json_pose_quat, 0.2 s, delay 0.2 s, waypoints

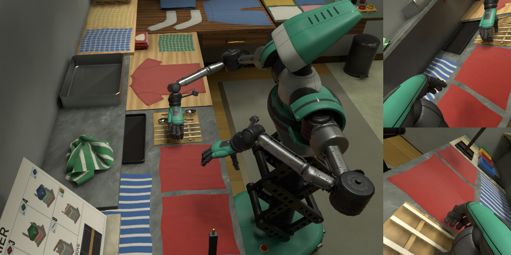R 499 -202 45, 0 0 -100, -2 100 0, 56, tips 15 11 124, 21 82 125, 4 83 125, -12 83 122, -28 85 109. L 364 211 255, -2 0 -100, -90 45 2, 96, tips 15 12 123, 21 -106 124, 4 -106 125, -13 -107 122, -28 -104 102. Base. Camera 544 1078 1210, -6 -75 -66, -100 8 0
{"right": {"position": [0.499, -0.202, 0.045], "rotation": [0.001, -0.009, 1.000, 0.000], "gripper": 0.056, "thumb": [0.015, 0.011, 0.124], "index": [0.021, 0.082, 0.125], "middle": [0.004, 0.083, 0.125], "ring": [-0.012, 0.083, 0.122], "little": [-0.028, 0.085, 0.109]}, "left": {"position": [0.364, 0.211, 0.255], "rotation": [0.009, 0.527, -0.850, -0.004], "gripper": 0.096, "thumb": [0.015, 0.012, 0.123], "index": [0.021, -0.106, 0.124], "middle": [0.004, -0.106, 0.125], "ring": [-0.013, -0.107, 0.122], "little": [-0.028, -0.104, 0.102]}, "base": [0.000, 0.000, 0.000]}

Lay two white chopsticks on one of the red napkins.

{"right": {"position": [0.498, -0.201, 0.035], "rotation": [0.002, -0.003, 1.000, -0.001], "ring": [-0.012, 0.084, 0.122]}, "left": {"position": [0.356, 0.204, 0.254], "rotation": [0.006, 0.517, -0.856, -0.005]}}
